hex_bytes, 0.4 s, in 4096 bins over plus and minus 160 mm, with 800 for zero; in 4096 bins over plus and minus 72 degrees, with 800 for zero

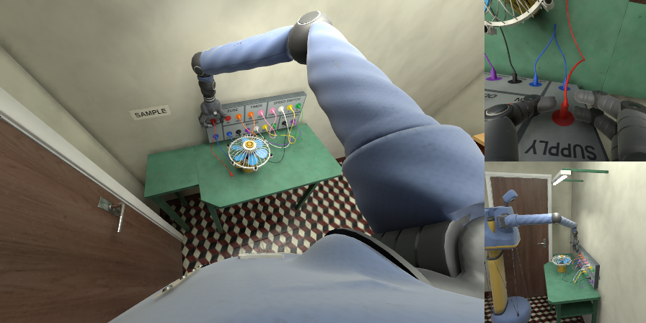R -174 651 775, -3 100 8, -94 0 -35, 27, tips 0 -25 158, 15 24 160, -15 24 160. Base. Head -12 53. Camera 852, 0 80 60, 100 0 0

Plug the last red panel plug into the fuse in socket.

9298226BB8038017E4D2C800800800800800800800800800800800800800800
